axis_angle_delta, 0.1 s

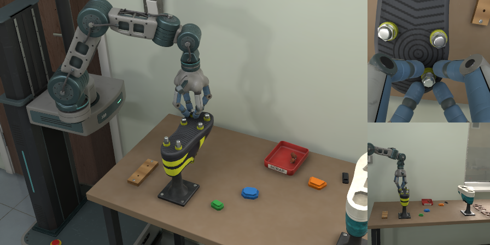R 541 -26 221, -1 0 -100, -74 67 1, 24, tips 0 -21 157, 21 0 158, 0 21 157, -21 0 157. Base. Camera 1162 -1353 1157, -37 74 -56, 91 41 -5

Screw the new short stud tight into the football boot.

position: 0.0 0.0 0.0; rotation: -0.01 -0.02 1.00 23.2; gripper: 1.7; thumb: 0.0 0.4 0.0; index: -0.5 0.0 0.0; middle: 0.0 -0.4 0.0; ring: 0.4 0.0 0.0
base: 0.0 0.0 0.0
